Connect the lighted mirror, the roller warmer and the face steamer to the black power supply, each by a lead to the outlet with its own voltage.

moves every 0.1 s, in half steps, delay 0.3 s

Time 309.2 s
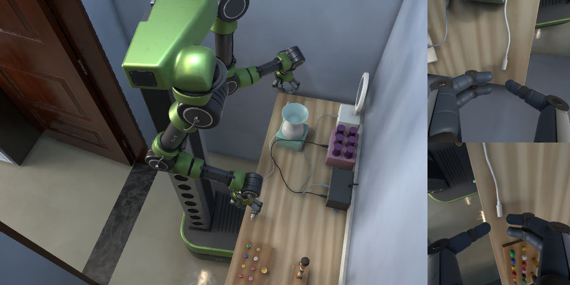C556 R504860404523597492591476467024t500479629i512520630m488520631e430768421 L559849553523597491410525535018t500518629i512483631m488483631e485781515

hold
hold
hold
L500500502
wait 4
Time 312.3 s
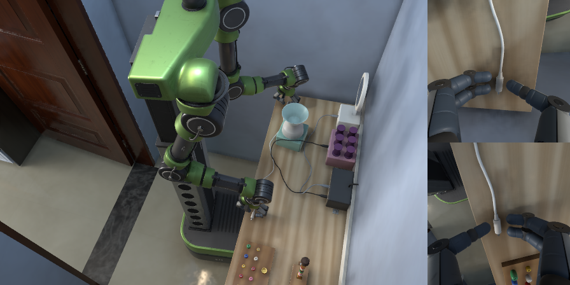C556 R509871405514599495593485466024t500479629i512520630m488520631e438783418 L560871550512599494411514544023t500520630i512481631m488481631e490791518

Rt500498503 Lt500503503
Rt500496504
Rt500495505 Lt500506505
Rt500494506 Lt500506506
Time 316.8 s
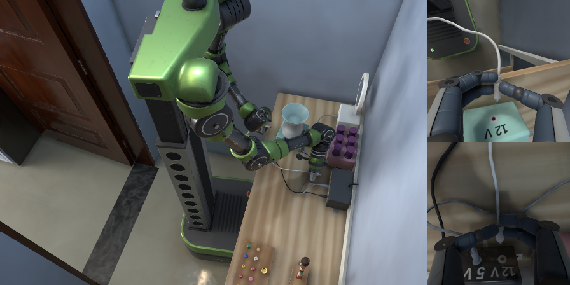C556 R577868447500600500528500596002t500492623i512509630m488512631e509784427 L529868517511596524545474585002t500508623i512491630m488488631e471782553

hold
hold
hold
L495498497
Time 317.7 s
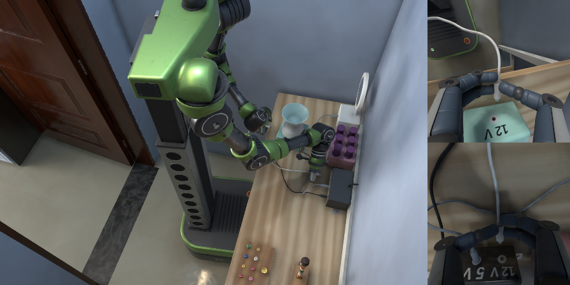C556 R577868447500600500528500596002t500492623i512509630m488512631e509784427 L529868516511597524545474585002t500508623i512491630m488488631e472782553

R539496488501498508500
R542496485504498510500
R540496485
R532496487
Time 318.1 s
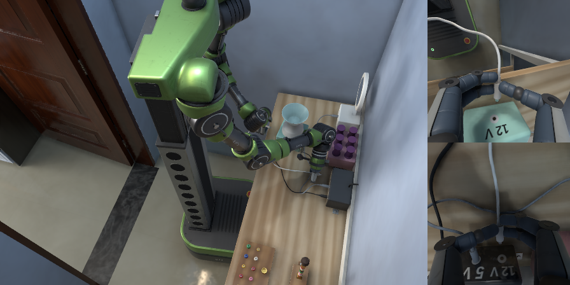C556 R578868447499600500528500596002t500492623i512509630m488512631e511783427 L529868516511597524545474585002t500508623i512491630m488488631e472782553

R525496490
R521498491
R523498490
R527496490
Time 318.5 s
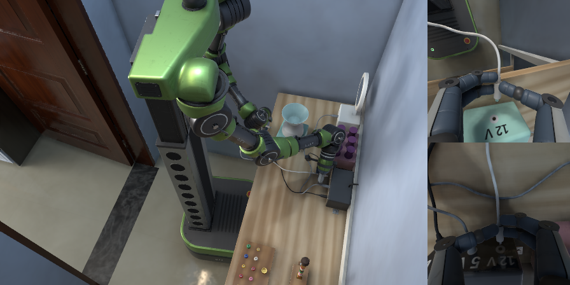C556 R585868445495600502527499596002t500492623i512509630m488512631e519779428 L529868516511597524545474585002t500508623i512491630m488488631e472782553

R531496489
R533494489
R527494490
hold
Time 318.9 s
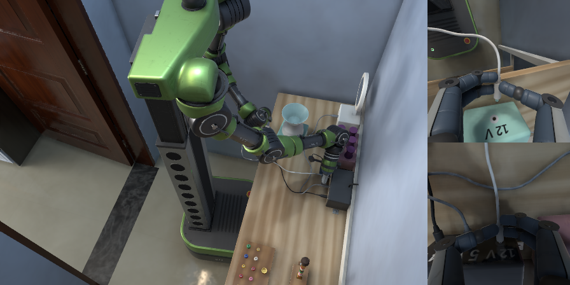C556 R588868444494600502527500596002t500492623i512509630m488512631e523777429 L529868516511597524545474585002t500508623i512491630m488488631e472782553

hold
hold
Rt500516489i500483489m500480487 L504500497500500500500
hold
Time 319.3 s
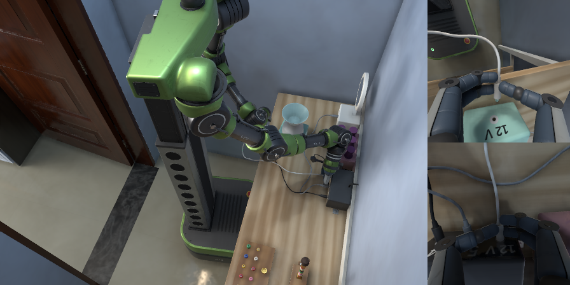C556 R589867443494600502527500596002t500492624i512509630m488512631e525775430 L529868517511597524545474585002t500508623i512491630m488488631e472782553

hold
R510496496t500515489 L503500491
R500498500t500509494i500489493m500486491 L504500485500498500500
R498498500t500498501i500501498m500498496 L506500485
Rt500489505i500509501m500507499
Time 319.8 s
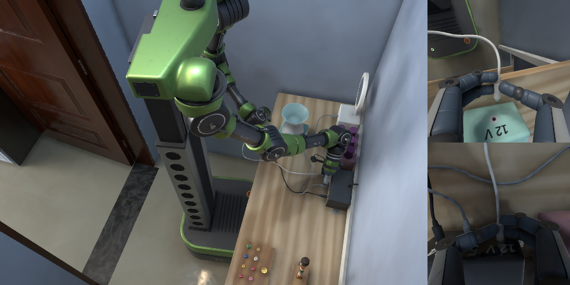C556 R589867443494600502527500596002t500492624i512509630m488512631e525775430 L529868517511597524545474585002t500508623i512491630m488488631e472782553

Rt500487506i500511501m500508499
Rt500487505i500511501m500508500
Rt500494502i500505500m500504500
R492496501t500499500i500501500m500501500
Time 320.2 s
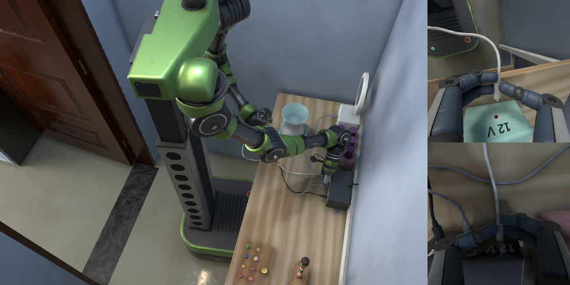C556 R590867443495600502527500596006t500489625i512511629m488513630e524776429 L530868515511597524544474586002t500508623i512491630m488488631e473783552

R482484503
R471468507
R456444513501500496500
R447422523502498488500
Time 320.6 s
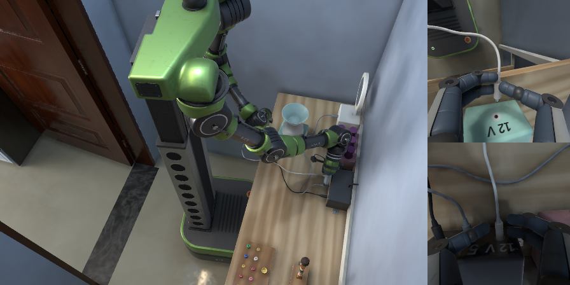C556 R590867443495600502527499596025t500478630i512520630m488520630e524776429 L530868515511597524544474586002t500508623i512491630m488488631e473783552

R447398533505496469500
R450378542506496450500
R454364556512494437500
R459358571515492429500
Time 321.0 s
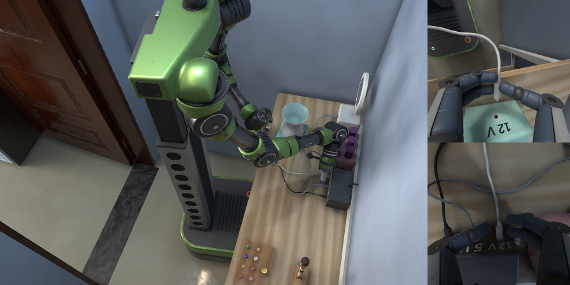C556 R585861445497600502527499596024t500479630i512520630m488520630e515782427 L530868515511597524544474586002t500508623i512491630m488488631e473783552

R462360589519488428500
R467366607521488432500
R469378622523486440500
R471390636524486446500
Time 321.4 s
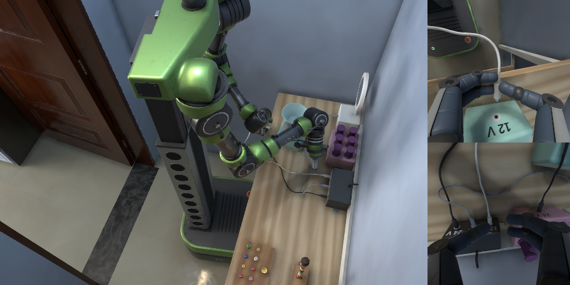C556 R579845452520598506523489597024t500479630i512520630m488520630e495789421 L530868515511597524544474586002t500508623i512491630m488488631e473783552

R473406648525486455500
R475422658527486463500
R480442665528486475500
R483460669530488485500
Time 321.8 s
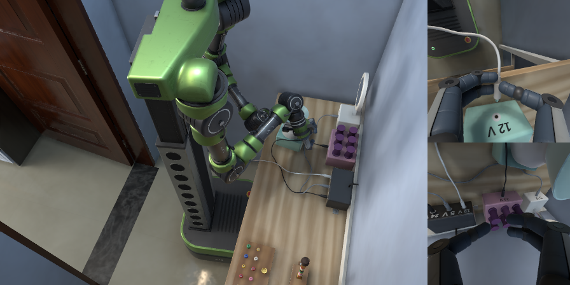C556 R575825468551584518510474596024t500479630i512520630m488520630e485791418 L530868515511597524544474586002t500508623i512491630m488488631e473783552

R488480664528488496500
R492500653527490504500
R499518618521492507500
R506534572
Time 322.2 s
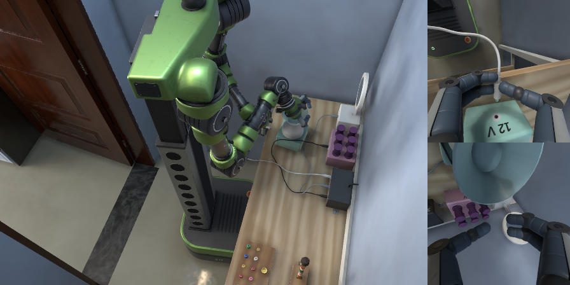C556 R572812495565569534497459591024t500479630i512520630m488520630e487790425 L530868515511597524544474586002t500508623i512491630m488488631e473783552

R507538531
R507532507
R504520497
hold
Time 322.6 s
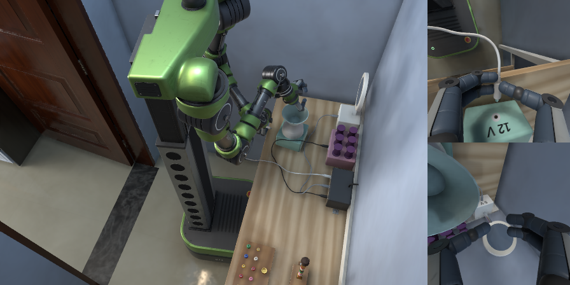C556 R571814516562565544494448585024t500479630i512520630m488520630e492787434 L530868515511597524544474586002t500508623i512491630m488488631e473783552

R500504498
hold
hold
hold
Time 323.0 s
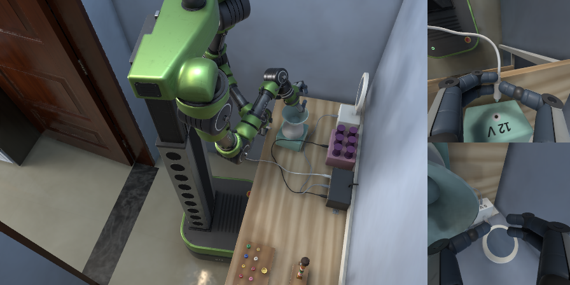C556 R572818517561565545494447585024t500479630i512520630m488520630e492787435 L530868515511597524544474586002t500508623i512491630m488488631e473783552

hold
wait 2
R497498496
hold
hold
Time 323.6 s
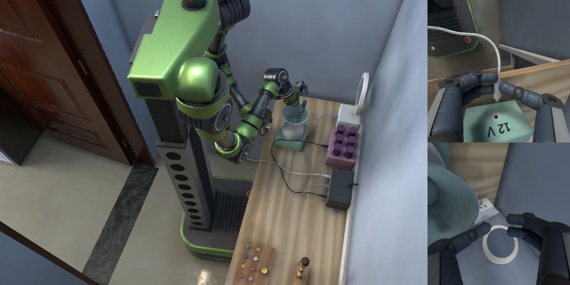C556 R573818517561565545494447585024t500479630i512520630m488520630e492787435 L530868515511597524544474586002t500508623i512491630m488488631e473783552

hold
R497500496 L509498492500500502500
R497502496 L522496486503500504500
R498504498 L535496480503498508500
R498506498 L541494477505498507500
R498506498 L539496480
R498508498 L534496482503500504500
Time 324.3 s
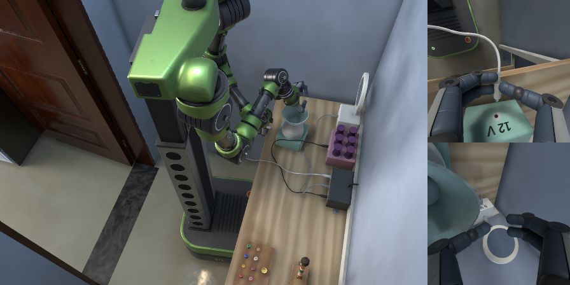C556 R572818517561565545494447585024t500479630i512520630m488520630e492787434 L531868514510597524544474586002t500508623i512491630m488488631e473783550

R498512498 L524498486
R498518498 L517498489
R498522498 L513500492
R498524498 L511500492
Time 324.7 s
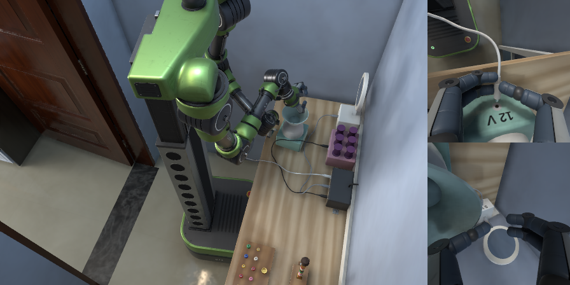C556 R572819517561565545494447585024t500479630i512520630m488520630e492787434 L537868511506596526544474586002t500508623i512491630m488488631e474786543

L517498491
L522498488
Rt500495504 L528496485
R496518501t500494504 L532496483
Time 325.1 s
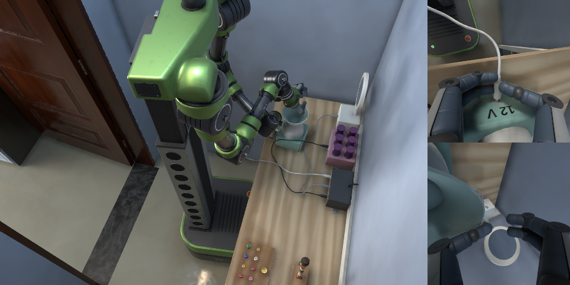C556 R573821517562565545493447585021t500482627i512520630m488520630e492787434 L539868510506596526545474586002t500508623i512491630m488488631e475787541

Rt500493505
Rt500492505 Lt500484490i500518488m500519487
Rt500491506 L520496489
Rt500490505 L520496489
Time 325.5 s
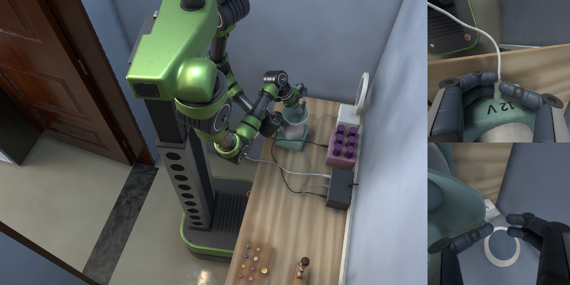C556 R573821517561565545493448585019t500484627i512520630m488520630e492787434 L541868509505596526545474586002t500508623i512491630m488488631e476788539

Rt500490505
Rt500489505
L518496489
Rt500489506 L507498495
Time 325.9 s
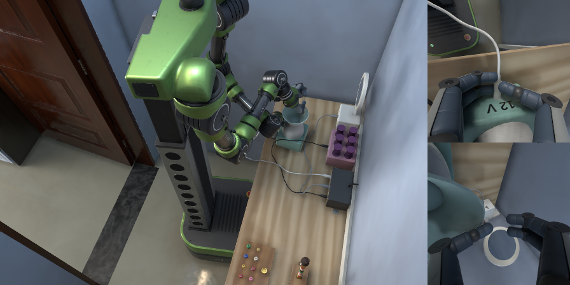C556 R572821517561565545493448585020t500482628i512520630m488520630e492787435 L541867509506596526545474586002t500508624i512490631m488488631e476788538

R500518498t500488506 L498500498
R498504498 L496500499
R495486497
R487454496t500488505 L503500495
R479422495 L509500494
R473396498t500497500 L518500489
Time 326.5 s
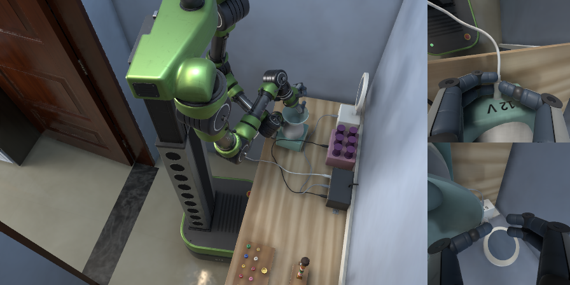C556 R572821517561565544493448585022t500481629i512520630m488520630e492787435 L541867509506596526545474586002t500508624i512491631m488488632e476787539

R474388502t500507497 L528500483
R485404505t500509496 L539500478
R497426505 L547500474
R505450503t500504498 L548500474
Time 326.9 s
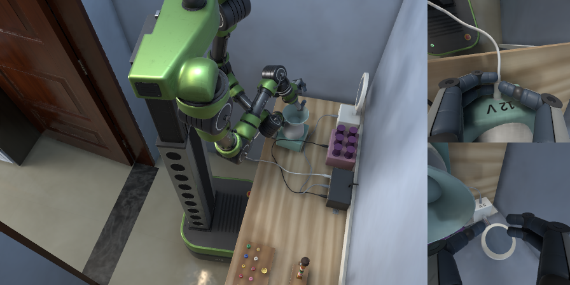C556 R571814517561565545494448585033t500470634i512520630m488520630e492787435 L542868509506596526545474586002t500508624i512491631m488488632e476788539

R508466501 L547500474
L535500480
L524500484
hold
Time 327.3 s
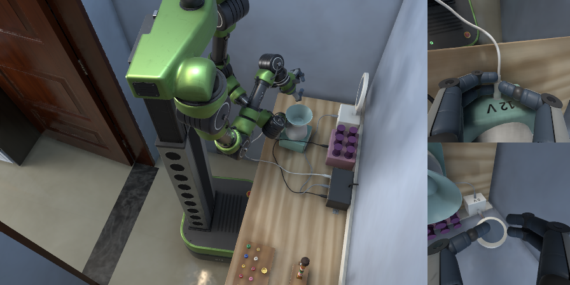C556 R567799518561565545493447585024t500478630i512520630m488520630e493786438 L546867507506596526545474586002t500508624i512491631m488488632e479789535

hold
hold
hold
hold
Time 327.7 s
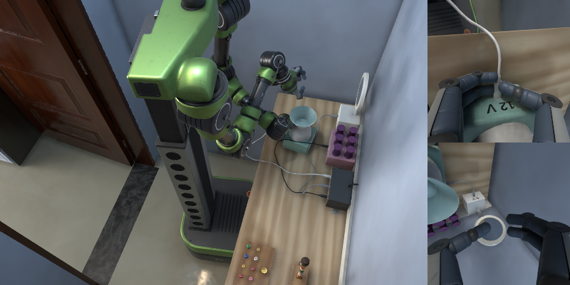C556 R568797518561565545494447585024t500479630i512520630m488520630e494785439 L549868505506596526545474586002t500508624i512491631m488488632e481789532

hold
hold
hold
hold
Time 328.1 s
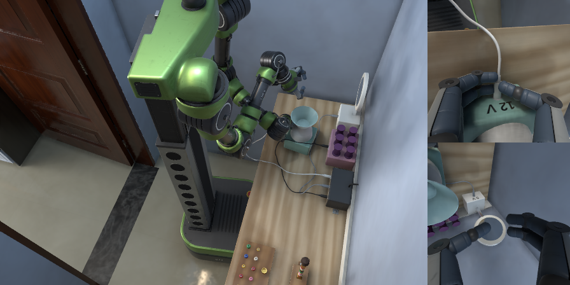C556 R569797518561565545494447585024t500479630i512520630m488520630e494785439 L550868505506596526545474586002t500508624i512491631m488488632e481790532

hold
L496500501t500486491i500516489m500519488
L494500501t500495497i500507494m500510493
Lt500507504i500495499m500498498
Lt500512505i500490500m500493499
L494500501t500513506i500489501m500492499
Lt500511504i500492501m500492500
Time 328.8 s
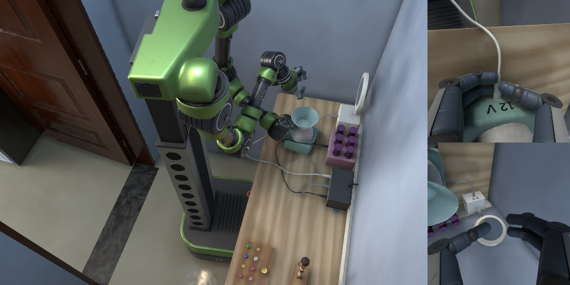C556 R569797518561565545494447585024t500479630i512520630m488520630e494785439 L551868504506596526545474586002t500508624i512491631m488488632e481790532

Lt500504501i500497500m500497500
L496496499t500500499
L486486500t500498499
L473470506
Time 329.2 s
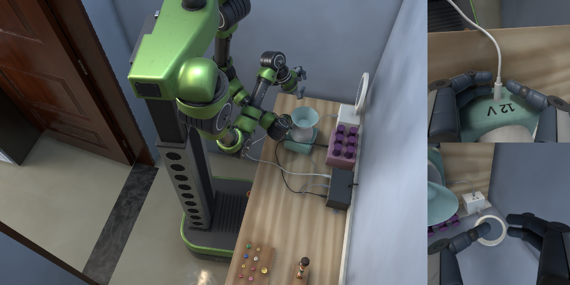C556 R569797518561565545494447585024t500479630i512520630m488520630e494785439 L550868505506596526545474586020t500519629i512482631m488482631e481790532

L454452516
L436440531
L422436555
L413438579
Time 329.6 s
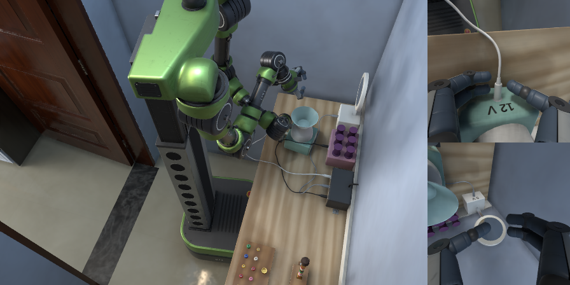C556 R569797518561565545494447585024t500479630i512520630m488520630e494785439 L549866505506596526545474586024t500521629i512480630m488480631e480789533

L419448586
L432456578
L451470559
L466480538
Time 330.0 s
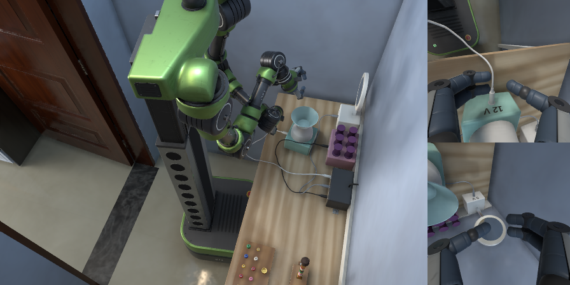C556 R569797518561565545494447585024t500479630i512520630m488520630e494785439 L539857512506596526545474586023t500520629i512480630m488480631e472785544

L481488521
hold
hold
hold
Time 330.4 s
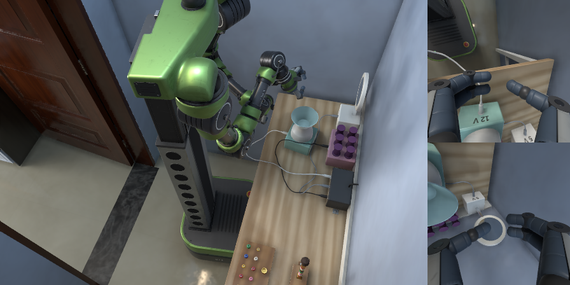C556 R568797518561565545494447585024t500479630i512520630m488520630e494785439 L530852522506597525545475586023t500520629i512480630m488480631e462779554

L498500498
hold
hold
hold
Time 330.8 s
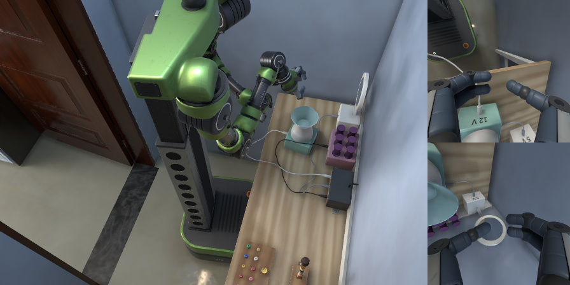C556 R569797518561565545494447585024t500479630i512520630m488520630e494785439 L529851524506596526545474586023t500520629i512480630m488480631e461778555

hold
hold
hold
hold
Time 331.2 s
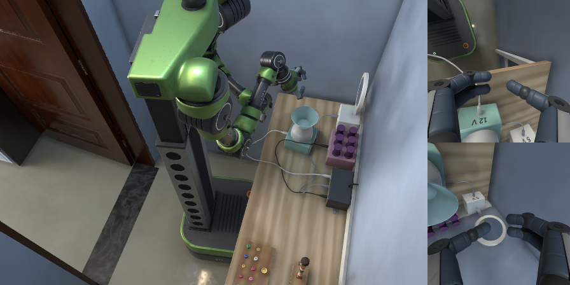C556 R569797518561565545494447585024t500479630i512520630m488520630e494785439 L529851524506596526545474586023t500520629i512480630m488480631e461778555

hold
hold
hold
hold
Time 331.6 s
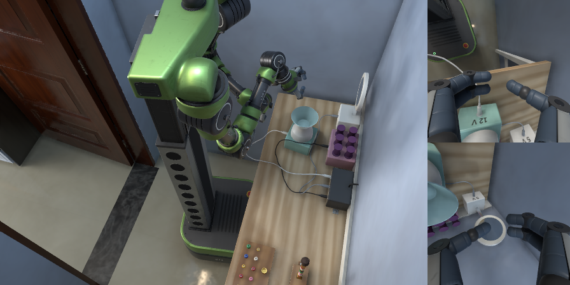C556 R569797518561565545494447585024t500479630i512520630m488520630e494785439 L529851524506596526545474586023t500520629i512480630m488480631e461778555

done
